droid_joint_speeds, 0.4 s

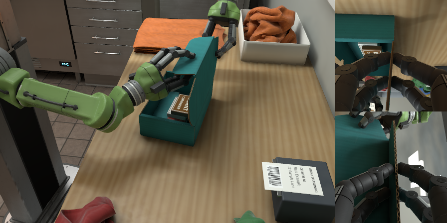R joints 3 -19 32 74 126 -67 -101, 551 -20 202, 60 77 23, -37 1 93, 2, tips 19 -4 145, 18 14 148, -18 9 147, -18 -8 147. L joints 11 20 52 26 87 -132 -136, 601 139 144, -3 -62 -78, 100 -3 -1, 0, tips 18 7 145, 18 -6 146, -18 -8 146, -18 5 146. Torso joints 826. Base. Camera 709 -727 613, -22 75 -63, 96 28 0

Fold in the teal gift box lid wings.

[0.03, -0.25, 0.28, 0.20, -0.58, 0.13, 0.86, 0.78, 0.000, -0.041, 0.001, 0.000, 0.038, -0.003, 0.000, 0.041, -0.002, 0.000, -0.033, -0.001, 0.00, 0.01, -0.04, 0.01, -0.02, 0.03, -0.04, 1.00, 0.000, 0.000, 0.000, 0.000, 0.000, 0.000, 0.000, 0.000, 0.000, 0.000, 0.000, 0.000, 0.013, 0.000, 0.000, 0.000]
